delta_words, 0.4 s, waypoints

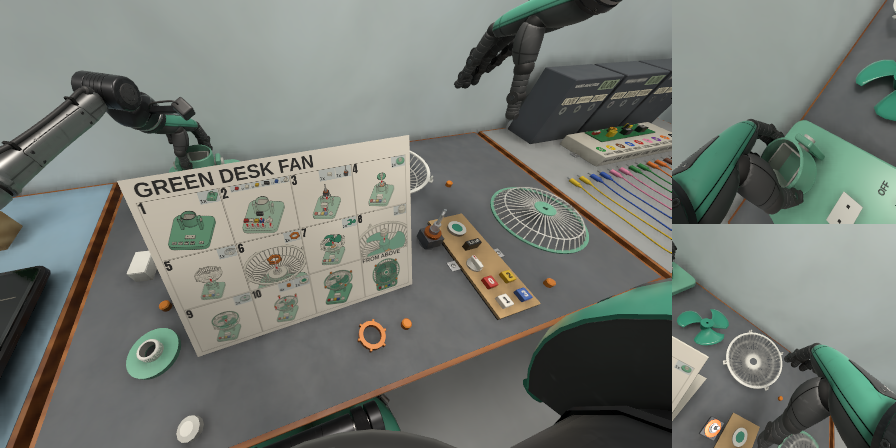R 246 147 407, 0 100 0, -30 0 95, 96, tips 15 -12 123, 21 106 124, 4 106 125, -13 107 122, -28 104 102. L -321 364 502, 0 100 -1, -11 -1 -99, 61, tips 15 -9 125, 23 -85 126, 5 -84 125, -10 -43 56, -22 -41 51. Base. Camera 471, 3 76 65, 100 -5 0

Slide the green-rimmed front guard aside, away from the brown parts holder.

R right 1 near 1 tipaway 0 close 24i495500500m502439459r502436464l506442488 L right 1 up 5 near 2 tipaway 0 close 15t506440476i498534493m500532490r500501500l501500500 B500500500
